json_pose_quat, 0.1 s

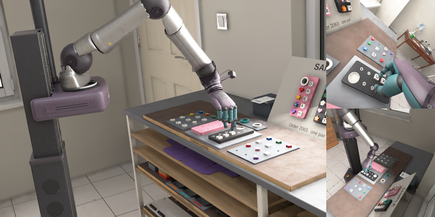R 586 -83 74, 0 0 -100, 30 -95 0, 13, tips 15 27 125, 15 67 126, 7 44 74, -10 40 66, -21 39 60. Base. Camera 145 -1604 639, 12 95 -29, 98 -16 -10
{"arm": {"position": [0.586, -0.083, 0.074], "rotation": [0.000, -0.989, -0.150, 0.001], "gripper": 0.013, "thumb": [0.015, 0.027, 0.125], "index": [0.015, 0.067, 0.126], "middle": [0.007, 0.044, 0.074], "ring": [-0.010, 0.040, 0.066], "little": [-0.021, 0.039, 0.060]}, "base": [0.000, 0.000, 0.000]}

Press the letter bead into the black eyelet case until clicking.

{"arm": {"position": [0.584, -0.079, 0.068], "gripper": 0.012, "index": [0.014, 0.067, 0.126], "little": [-0.021, 0.039, 0.059]}}
